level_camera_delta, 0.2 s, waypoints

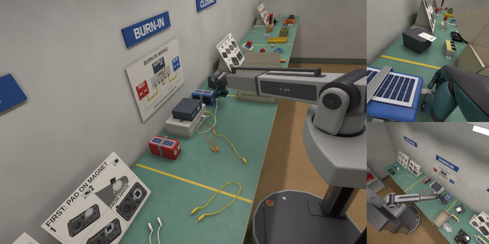R 133 744 1291, -42 90 10, 63 21 75, 0, tips 16 34 105, 19 61 104, 6 34 80, -8 29 72, -17 31 64. Base. Camera 785, -9 58 81, 99 15 0

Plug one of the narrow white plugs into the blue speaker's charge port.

R513478496500500500508t502494500i499506501m500501503r500501503l500500506 B500500500
